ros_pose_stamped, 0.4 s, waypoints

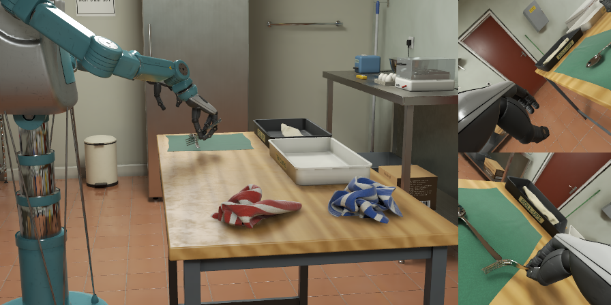R 553 -173 53, -10 0 -100, 99 7 -9, 0, tips 13 42 123, 21 47 124, 4 51 124. L 471 278 92, 22 -3 -97, -96 14 -22, 40, tips 15 -19 125, 21 -74 125, 4 -74 125. Base. Camera 369 -2222 437, 13 97 -21, 99 -13 -1
right_pose: {position: {x: 0.5533, y: -0.1731, z: 0.0527}, orientation: {x: -0.680, y: -0.732, z: 0.033, w: 0.034}}
right_gripper: {position: 0.0000}
right_thumb: {thumb_x: 0.0131, thumb_y: 0.0417, thumb_z: 0.1233}
right_index: {index_x: 0.0214, index_y: 0.0467, index_z: 0.1244}
right_middle: {middle_x: 0.0041, middle_y: 0.0507, middle_z: 0.1245}
left_pose: {position: {x: 0.4706, y: 0.2779, z: 0.0917}, orientation: {x: -0.652, y: 0.750, z: -0.083, w: 0.076}}
left_gripper: {position: 0.0400}
left_thumb: {thumb_x: 0.0149, thumb_y: -0.0192, thumb_z: 0.1246}
left_index: {index_x: 0.0209, index_y: -0.0743, index_z: 0.1254}
left_middle: {middle_x: 0.0039, middle_y: -0.0741, middle_z: 0.1253}
base: {forward: 0.0000, left: 0.0000, turn_left: 0.000}

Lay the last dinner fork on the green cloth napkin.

right_pose: {position: {x: 0.5467, y: -0.1002, z: 0.0582}, orientation: {x: -0.695, y: -0.713, z: 0.067, w: 0.070}}
right_thumb: {thumb_x: 0.0152, thumb_y: 0.0454, thumb_z: 0.1230}
right_index: {index_x: 0.0205, index_y: 0.0441, index_z: 0.1236}
right_middle: {middle_x: 0.0049, middle_y: 0.0505, middle_z: 0.1242}
left_pose: {position: {x: 0.4618, y: 0.2569, z: 0.0900}, orientation: {x: -0.651, y: 0.749, z: -0.095, w: 0.086}}
left_thumb: {thumb_x: 0.0148, thumb_y: -0.0188, thumb_z: 0.1243}
left_index: {index_x: 0.0209, index_y: -0.0746, index_z: 0.1254}
left_middle: {middle_x: 0.0040, middle_y: -0.0734, middle_z: 0.1251}
